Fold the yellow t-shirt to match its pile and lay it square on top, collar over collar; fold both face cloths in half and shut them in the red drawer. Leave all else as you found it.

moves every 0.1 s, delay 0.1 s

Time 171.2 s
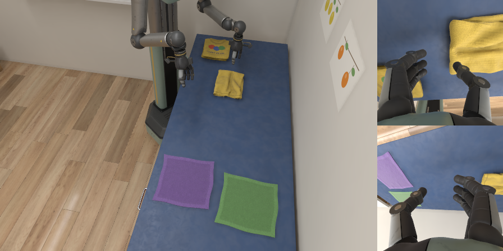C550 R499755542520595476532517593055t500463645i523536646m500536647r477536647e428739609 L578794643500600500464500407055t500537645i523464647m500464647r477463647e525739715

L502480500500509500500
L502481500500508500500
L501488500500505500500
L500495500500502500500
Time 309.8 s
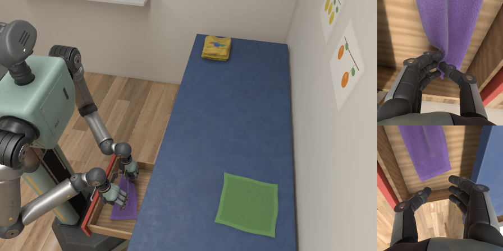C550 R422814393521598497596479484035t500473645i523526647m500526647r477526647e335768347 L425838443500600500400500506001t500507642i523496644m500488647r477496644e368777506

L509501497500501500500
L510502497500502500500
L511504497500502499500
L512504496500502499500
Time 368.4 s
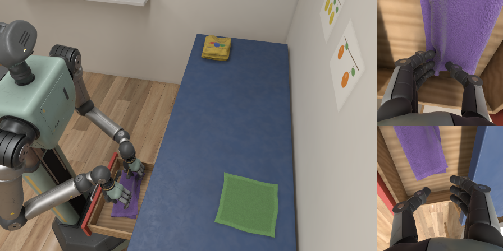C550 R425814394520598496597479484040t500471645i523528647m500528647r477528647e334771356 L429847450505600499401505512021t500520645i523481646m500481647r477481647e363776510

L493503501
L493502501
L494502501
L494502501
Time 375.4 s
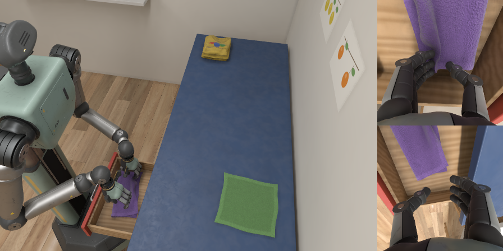C550 R425814394520598496597480484040t500471645i523528647m500528647r477528647e334771356 L424848452498600500401498515021t500521645i523481647m500481647r477481646e357776506

L499503500
L500503500
L500502500
L499502500m500500499
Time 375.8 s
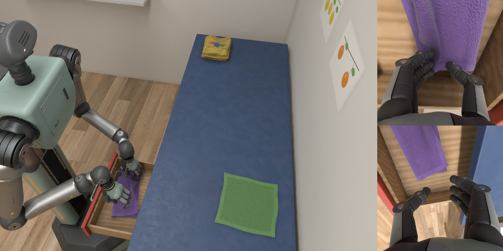C550 R425814394520598496597480484040t500471645i523528647m500528647r477528647e334771356 L424849452498600500401498516021t500521645i523481647m500482647r477481646e358776506

L499503500
L499503500
L499499500m500499500
hold
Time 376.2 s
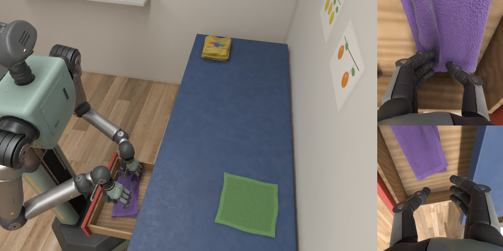C550 R425814394520598496597479484040t500471645i523528647m500528647r477528647e334771356 L424850452498600500401498516021t500521645i523482647m500482646r477481646e359776507

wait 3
Lt500499500
Lm500499501r500500501
hold
L499501501
hold
hold
L499501500
Lt500501500
L500501501t500502500i500498499m500498500r500499499
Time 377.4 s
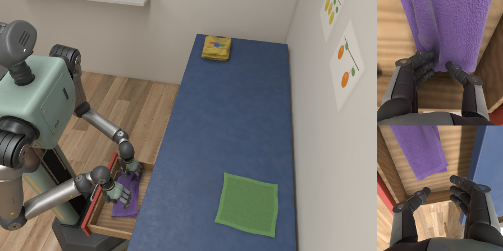C550 R425814394520598496597479484040t500471645i523528647m500528647r477528647e334771356 L424850452498600500401498516021t500520645i523481647m500481647r477481647e359776507

L501501500t500501500m500499500
L501501500t500504500i500495500m500495500r500496500
L501500500t500503501i500497501m500496501r500497501
L502501500t500506501i500494501m500492501r500493501
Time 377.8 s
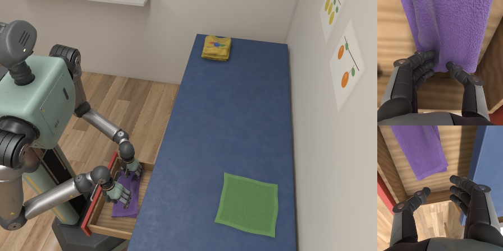C550 R425814394520598496597479484040t500471645i523528647m500528647r477528647e334771356 L424850452498600500401498516023t500522645i523480646m500481646r477480646e359776507

L502501500t500504501i500496501m500495501r500495501
L502500500t500508500i500492500m500491500r500492500
L502501500t500505500i500495501m500494501r500495501
L502501500t500508500i500493501m500491501r500492501
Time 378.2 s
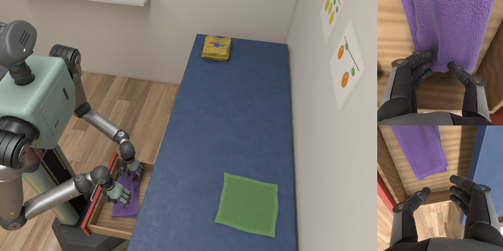C550 R425814394520598496597479484040t500471645i523528647m500528647r477528647e334771356 L425850452498600500401498516032t500526645i523475646m500476646r477476646e359776506

L502500500
L503501500t500508500i500492500m500490500r500491500
Li500493500m500492500
L502500501t500507500i500492500m500491500r500492500
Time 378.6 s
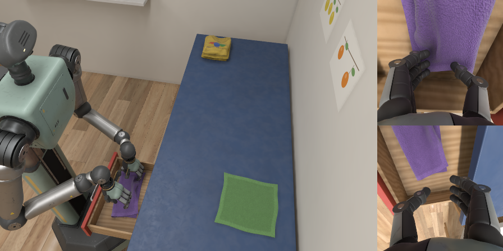C550 R425814394520598496597479484040t500471645i523528647m500528647r477528647e334771356 L426850451498600500401498516044t500532645i523470646m500470646r477470646e360776506

L502501501r500493500
L502501500t500501500i500498500m500498500r500498500
Lt500493499i500504500m500504500r500504500
Lt500488499i500506500m500507500r500507500
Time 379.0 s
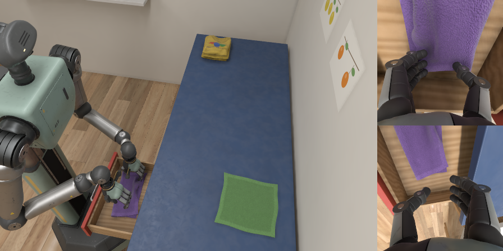C550 R425814394520598496597479484040t500471645i523528647m500528647r477528647e334771356 L427850451498600500401498516051t500535645i523467646m500466646r477466646e360777505

Lt500487498i500507500m500507500r500507500
Lm500506499r500506499
Lt500495499i500505500m500505500r500505500
Lt500499500i500503500r500503500
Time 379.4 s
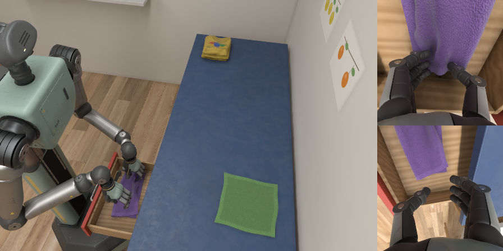C550 R425814394520598496597480484040t500471645i523528647m500528647r477528647e334771356 L427850451498600500401498516033t500523643i523473646m500473646r477473646e361777505

Lt500501501
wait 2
Lt500504501i500498501m500498501r500498501
Lt500505501
L499501501501500499500t500509501i500494501m500494501r500493501
Lt500505501i500497500m500497500r500497500
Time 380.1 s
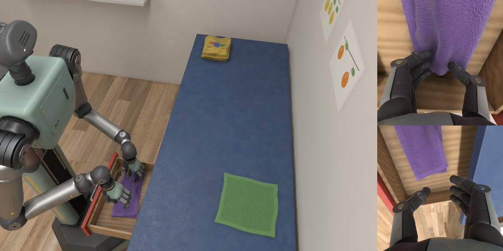C550 R425814394520598496597479484040t500471645i523528647m500528647r477528647e334771356 L427850451498600500401498516034t500526644i523474646m500474647r477475646e361777505

Lt500507500i500494500m500494500r500494500
L500501501499500500500t500504500i500496500m500496500r500497500
Lt500508500i500492500m500493500r500493500
L499501500500500499500t500505500i500494500m500495500r500495500
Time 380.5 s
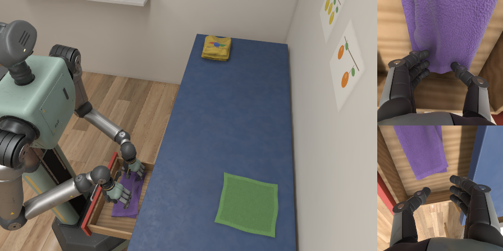C550 R425814394520598496597480484040t500471645i523528647m500528647r477528647e334771356 L427850451499600500401499516044t500532645i523470646m500470647r477470646e361776506

Lt500508500i500491500m500492500r500492500
hold
L500500501t500509500i500491500m500491500r500491500
L500500501500500499500
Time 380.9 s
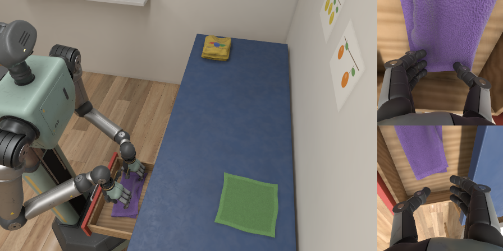C550 R425814394520598496597479484040t500471645i523528647m500528647r477528647e334771356 L427850451500600500401500516055t500537644i523464646m500465646r477464646e361776507

Lt500510500i500491500m500490500r500490500
Lt500511500i500491500m500490500r500490500
Li500492500m500491500
Lm500493500
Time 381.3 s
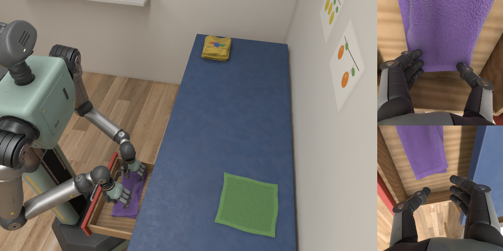C550 R425814394520598496597479484040t500471645i523528647m500528647r477528647e334771356 L427850451501600500401501516071t500545645i523455646m500457646r477455646e362776508

Lt500499500i500500501m500499500r500500501
Lt500493500i500505500m500505500r500505500
Lt500488500i500507500m500508500r500508500
Lt500487499i500507500m500509500r500508500
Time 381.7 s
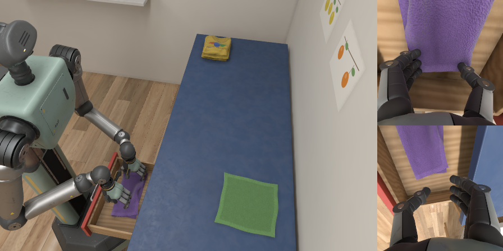C550 R425814394520598496597480484040t500471645i523528647m500528647r477528647e334771356 L427850451501600500401501516073t500545645i523455646m500454646r477454646e362776508

Li500506500m500507500r500506500
Lt500493499i500506500m500507500r500506500
Lt500496500i500505500
Li500504500m500505500r500504500
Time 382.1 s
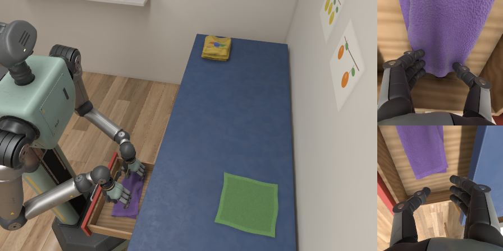C550 R425814394520598496597480484040t500471645i523528647m500528647r477528647e334771356 L427850451501600500401501516054t500534644i523462646m500462646r477462646e362776508

Lt500499501i500503500
Lr500502500
L499499500i500502500
L499500500
Lm500502500r500501500
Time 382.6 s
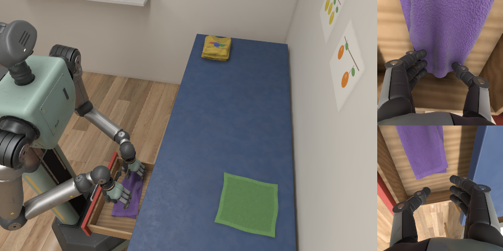C550 R425814394520598496597480484040t500471645i523528647m500528647r477528647e334771356 L427850451501600500401501516050t500533645i523465646m500466646r477464646e362776508

L500499501
L500497501r500501500
L499494501
L499491501i500501500r500501500
L499489500499500499500t500502500i500499500m500499500r500499500
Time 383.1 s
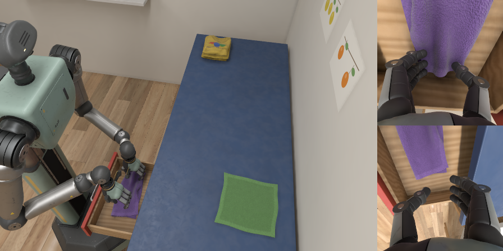C550 R425814394520598496597480484040t500471645i523528647m500528647r477528647e334771356 L427848451501600500401501516049t500533645i523466646m500467646r477465646e361776508

L500486500499500498500i500501500r500501500
L501482500499500497500t500506500i500497500m500496500r500497500
L501478500500500496500t500502500i500499500m500499500r500501500
L501476499500500496500t500503500i500498500m500498500r500498500
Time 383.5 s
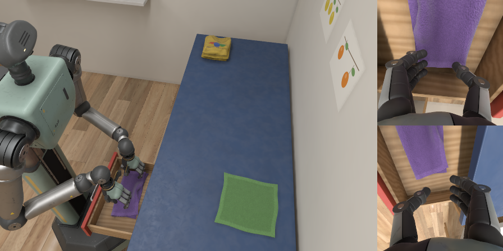C550 R425814394520598496597479484040t500471645i523528647m500528647r477528647e334771356 L428842451504600499401504516052t500535645i523466646m500466646r477465646e358776508

L501475498499500496500t500499500i500501500m500501500r500501500
L502475498499500496500t500498500
L503476499499500496500t500494500i500503500m500503500r500503500
L503475499499500495500t500498500i500502500m500502500r500502500
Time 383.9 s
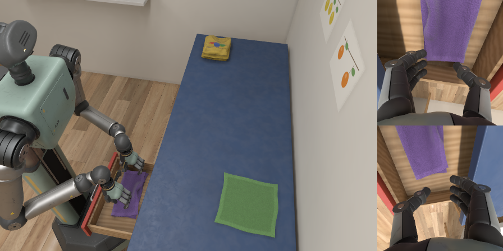C550 R425814394520598496597480484040t500471645i523528647m500528647r477528647e334771356 L429832450510600498402510516054t500536645i523465646m500465646r477465646e357776509

L503475498499500495500i500501500m500501500r500501500
L504475498499500495500t500496500i500503500m500503500r500503500
L504477498499500496500t500498500i500502500m500502500r500502500
L504482499500500497500t500496500i500505500m500505500r500505500
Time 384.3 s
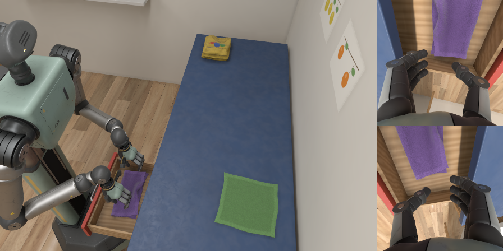C550 R425814394520598496597480484040t500471645i523528647m500528647r477528647e334771356 L431821449517598497403517516049t500533645i523467646m500467646r477467647e357775510

L503487499500500497500t500498500i500501500m500501500r500501500
L501492500t500495499i500503500m500503500r500503500
Lt500499500
Lt500498500
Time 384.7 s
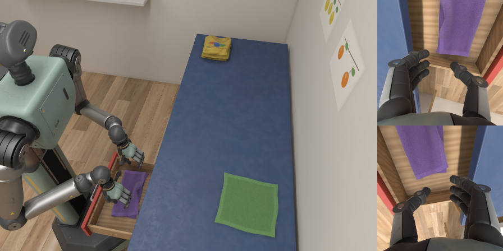C550 R425814394520598496597480484040t500471645i523528647m500528647r477528647e334771356 L433815449521598497404521516042t500530645i523470647m500470647r477470647e358776510

L499500500t500501500
Lr500501500
hold
R500498500 L500498500
R503494500 L503494500
R506489500 L507490499e497502483
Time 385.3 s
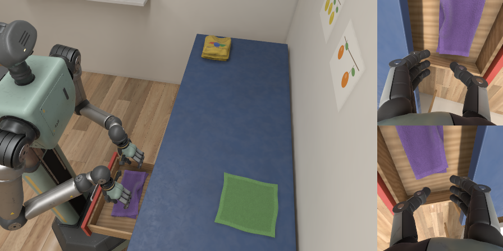C550 R425814394520598496597480484040t500471645i523528647m500528647r477528647e334771356 L433815449521598497404521516040t500530645i523472647m500472647r477472647e358776510

R511484499 L511486498499500500500e499502477
R516481498 L515483497
R520481498 L520482496
R524483498 L525484495
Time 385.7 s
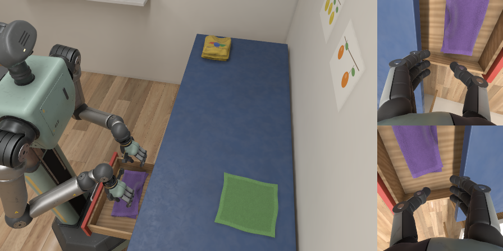C550 R430808394520598496597479484040t500471645i523528647m500528647r477528647e339773359 L438809448521598496404521516040t500530645i523472647m500472647r477472647e358776501

R527486498 L528487495
R531488497 L532489494
R536490496501500499500 L536491493
R539491496 L540491493
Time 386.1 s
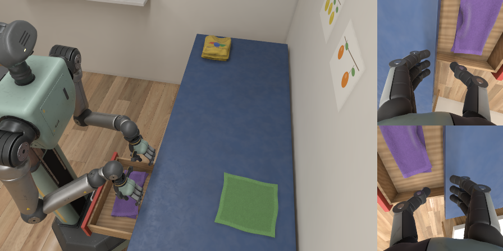C550 R442801393520598496597480484040t500471645i523528647m500528647r477528647e351776365 L450804446521598496404521516040t500530645i523472647m500472647r477472647e367777491

R542492496 L542492492
R544494495 L544494491
R544495495 L545495491
R543496495 L545496492
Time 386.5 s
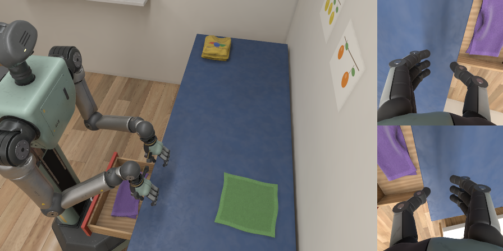C550 R461798391520598497596479484040t500471645i523528647m500528647r477528647e368776372 L469801443520598496403521516040t500530645i523472647m500472647r477472647e384775484

R542498495 L543497491
R541500495 L542499492
R541500495 L542500492
R541500495 L542500492
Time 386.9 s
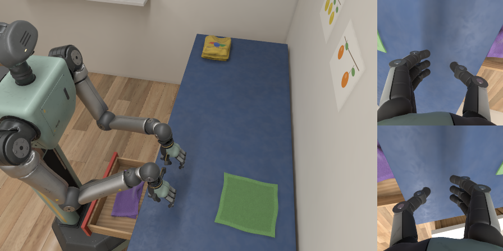C550 R480798390520598497597479484040t500471645i523528647m500528647r477528647e384772377 L489800439520598496403521516040t500530645i523472647m500472647r477472647e401769480

R541502495 L542501492
R540502495 L542501492
R536503496 L538502493
R531503496 L532502494500500499500
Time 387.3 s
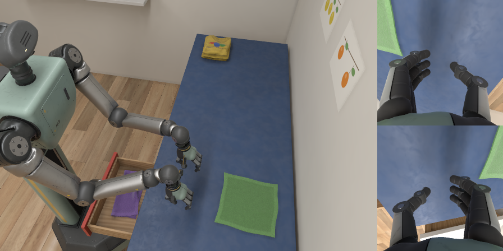C550 R499799388520598497597479484040t500471645i523528647m500528647r477528647e399765380 L508801436520598496403520516040t500530645i523472647m500472647r477472647e418760478

R523502497 L523502496
R515500498 L515501498
L506500499
R500499500
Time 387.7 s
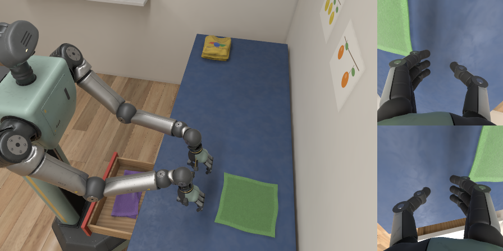C550 R510800386520598496596479484040t500471645i523528647m500528647r477528647e408759381 L520803434520598496403521516040t500530645i523472647m500472647r477472647e428751477

R498499500500500500500
R499499500
hold
B502500500
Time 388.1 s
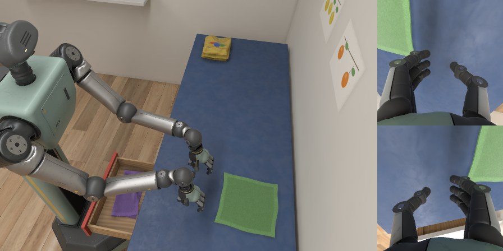C550 R511800386521598496596479484040t500471645i523528647m500528647r477528647e409759381 L520803434521598496404521516040t500530645i523472647m500472647r477472647e428751477

B509500500
B519499500
B530498500
B539497499
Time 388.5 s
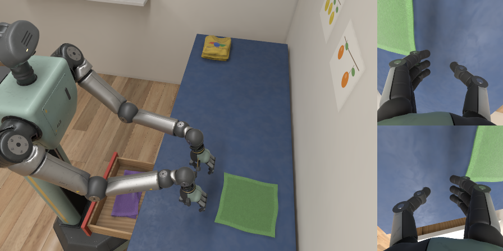C550 R514799386521598496596479484040t500471645i523528647m500528647r477528647e413759381 L523802434521598496404522516040t500530645i523472647m500472647r477472647e432751476

B545497499
B545498500
B544498500
B538498499
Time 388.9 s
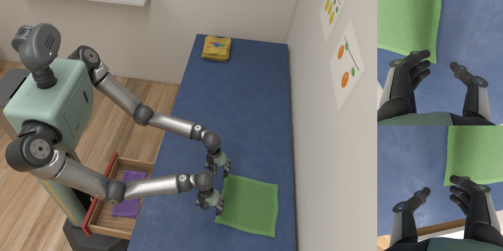C550 R533800382520598496596479484040t500471645i523528647m500528647r477528647e431759378 L543803430520598496403521516040t500530645i523472647m500472647r477472647e450751473

B531498500
B521499500
B511499500
hold
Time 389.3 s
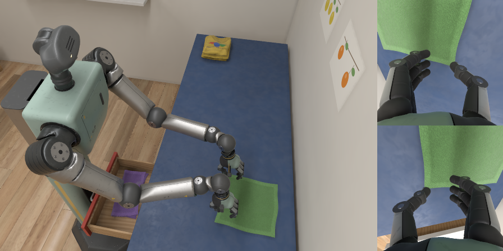C550 R547800380520598496596479484040t500471645i523528647m500528647r477528647e444759375 L556803428520598496404521516040t500530645i523472647m500472647r477472647e464751471

hold
hold
hold
hold
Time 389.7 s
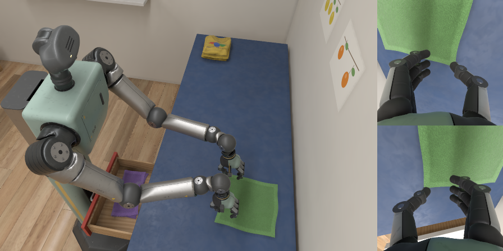C550 R546800379521598496596479483040t500471645i523528647m500528647r477528647e445759375 L556802428521598496404521516040t500530645i523472647m500472647r477472647e464751470

hold
hold
hold
hold
